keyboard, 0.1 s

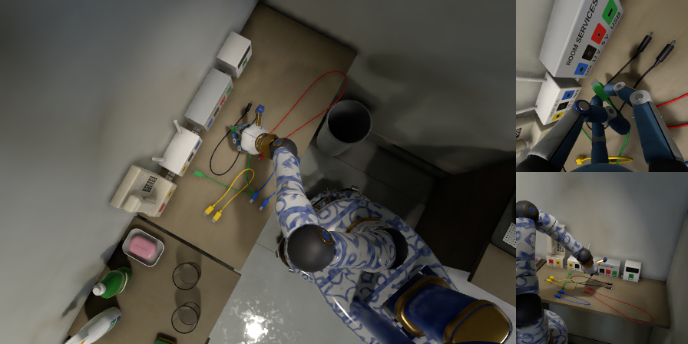R -72 1273 269, -53 76 38, 68 64 -35, 20, tips 0 28 102, 13 5 147, -12 -2 145. Base. Camera 1360, -1 99 11, 100 1 0

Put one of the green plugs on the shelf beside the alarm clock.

> d12 f1 w21 x15
